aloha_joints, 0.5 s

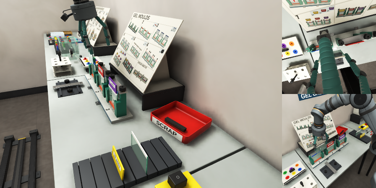R joints -3 -29 27 94 -23 57 -8, 600 208 188, 20 0 -98, 48 -87 10, 115. Torso joints 751. Base. Camera 410 -656 399, 40 79 -47, 90 -44 2
[-0.045, -0.509, 0.474, 1.642, -0.404, 0.997, -0.144, 0.90, 0.751, 0.000, 0.000, 0.000]

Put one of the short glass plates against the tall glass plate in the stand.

[-0.118, -0.493, 0.616, 1.538, -0.407, 0.959, -0.071, 0.86, 0.751, 0.000, 0.000, 0.000]
